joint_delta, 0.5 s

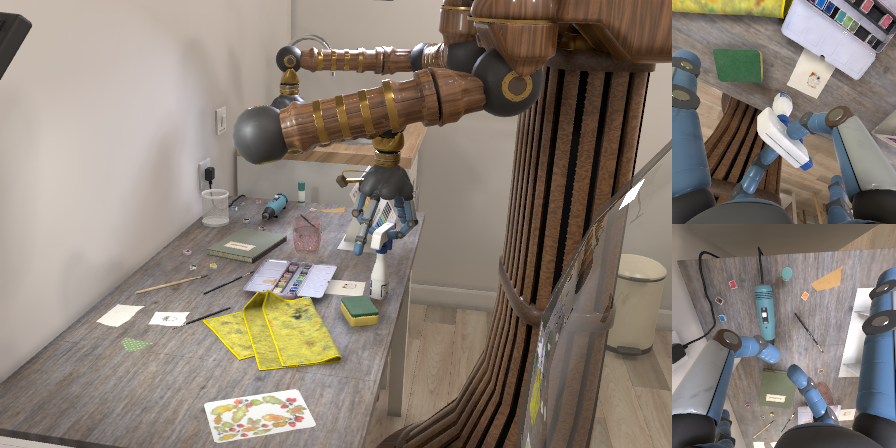R joints 87 82 -91 96 81 -90 -114, 561 -661 214, 0 0 -100, -55 84 0, 21, tips 0 -20 163, 144 0 160, 0 20 163, -146 0 157. L joints 8 78 -106 137 69 -89 -74, 277 -76 155, 0 0 -100, 90 -43 0, 19, tips 0 19 162, 136 0 165, 0 -20 162, -132 0 169. Torso joints 345. Base. Camera 342 1567 749, 3 -95 -33, -100 -4 3

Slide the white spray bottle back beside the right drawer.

Rt500500499i504500496m500500500r499500500 L500504508503508497501485t500494496i485500509m500507495r506500503 B500500500
